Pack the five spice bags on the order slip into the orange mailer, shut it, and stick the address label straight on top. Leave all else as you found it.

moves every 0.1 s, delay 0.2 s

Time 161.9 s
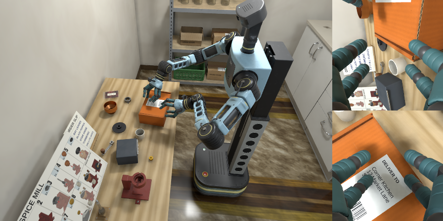C545 R473735513453575453432503573040t519472631i519528631m481530631r481472631e558705586 L498732480416550522549586488050t519533631i519467631m481467631r481533631e551686394

R500500500503522495500 L494495462500502501500
R500500501503522495500 L497497477
R499500501504522495500
R499502501504522495500 L500499496
R500503501504521495500
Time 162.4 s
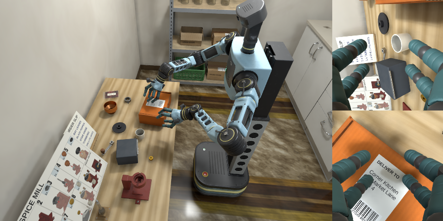C545 R472735513447580473457503590040t519472631i519528631m481528631r481472631e556705580 L494730460417550525548587486050t519533631i519467631m481467631r481533631e567675380

R500508500503517496500
R501513500502511498500
R501513501
hold
R502500501
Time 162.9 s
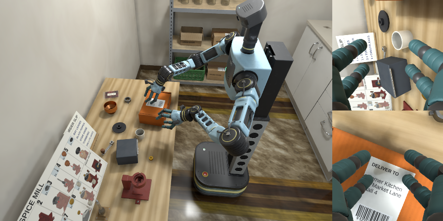C545 R471738513448585491483500598040t519472631i519528631m481528631r481472631e553705572 L494730459417550525548587486050t519533631i519467631m481467631r481533631e568674380

R503494501
R509490499
R517489498e502500506
R524494496
R526500496
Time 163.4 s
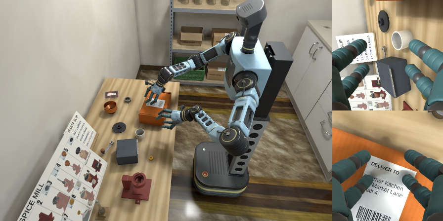C545 R472738513448585492484500599040t519472631i519528631m481528631r481472631e553706572 L494730459417550525548587486050t519533631i519467631m481467631r481533631e568675380

R521507497
R512512499
R506512500
hold
R502500500
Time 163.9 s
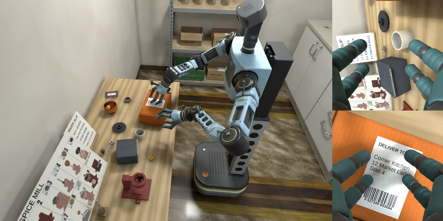C545 R480738512447585492484500599040t519472631i519528631m481528631r481472631e556708575 L494730459417550525548587486050t519533631i519467631m481467631r481533631e568674380

R503494500
R509490499
R516488498
R523493497
R525500496e506505505
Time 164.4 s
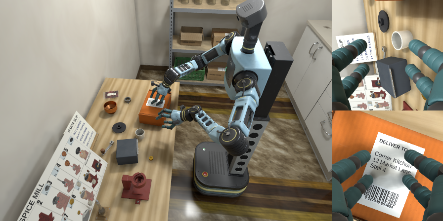C545 R481739512448585492484500599040t519472631i519528631m481528631r481472631e557709575 L494730459417550525548587486050t519533631i519467631m481467631r481533631e567674380

R520507497
R512512498
R505511500
R502507500
hold
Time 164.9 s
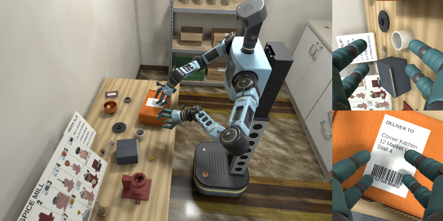C545 R489739510447585492484500599040t519472631i519528631m481528631r481472631e559711577 L494730459417550525548587486050t519533631i519467631m481467631r481533631e568675380

L501500501
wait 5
L500499502
hold
hold
hold
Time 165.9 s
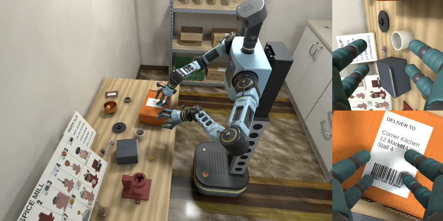C545 R489740510447585492484499599040t519472631i519528631m481528631r481472631e560711576 L494730459417550525548587486050t519533631i519467631m481467631r481533631e567675380

R501495501t500498500i500502500m500502500r500497500
R502486502t500486500i500514500m500515500r500484500
R505473508m500518500r500484500
R510463516500498500500m500513500r500488500
R517458528500496500500m500505500r500496500e502490526
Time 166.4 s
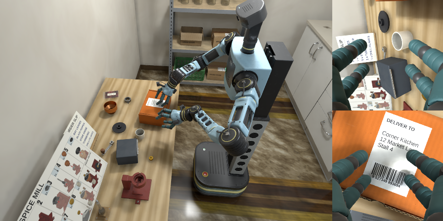C545 R490738510448585492484500599053t519465631i519534631m481534631r481465631e559711576 L494730459417550525548587486050t519533631i519467631m481467631r481533631e567675380

R523457539500494500500e507488536
R525460543500494500500m500499500e511488540
R524464541500494500500
R520471533500495499500
R515479524
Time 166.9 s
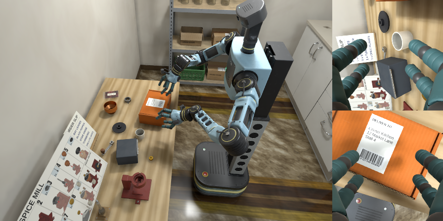C545 R497722523448585488478500598068t519458631i519542631m481543631r481458631e561707587 L494730459417550525548587486050t519533631i519467631m481467631r481533631e567675380

R509488514501498499500
R505494507
hold
R501499502500500500500
hold
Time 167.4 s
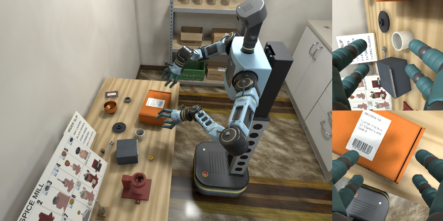C545 R501715530449585487474500597068t519458631i519542631m481542631r481458631e564705595 L494730459417550525548587486050t519533631i519467631m481467631r481533631e567675380

hold
hold
hold
hold
hold
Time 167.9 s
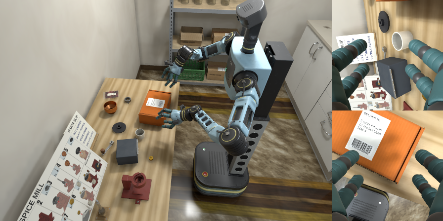C545 R501715530449585487474500597068t519458631i519542631m481542631r481458631e564705595 L494730459417550525548587486050t519533631i519467631m481467631r481533631e567675380

hold
hold
hold
hold
hold
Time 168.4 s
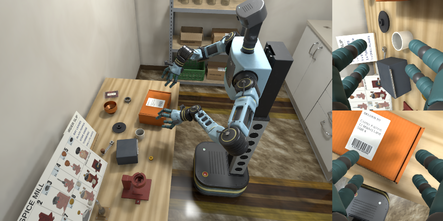C545 R501715530449585487474500597068t519458631i519542631m481542631r481458631e564705595 L494730459417550525548587486050t519533631i519467631m481467631r481533631e567675380

done
